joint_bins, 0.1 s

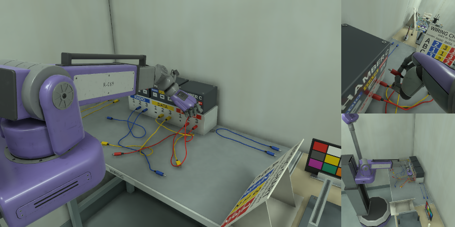R joints -20 75 105 -44 -70 123, 681 94 879, 36 5 -93, 13 -99 0, 0, tips 18 36 104, 19 59 104, 7 33 73, -8 30 66, -17 31 58. Torso joints 714. Base. Camera -117 -579 1423, 63 63 -46, 70 -71 -2

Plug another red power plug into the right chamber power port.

129 130 132 131 126 118 0 128 128 128 128 128 128 128 128 128 128 128 128 128 128 128 128 128 128 128
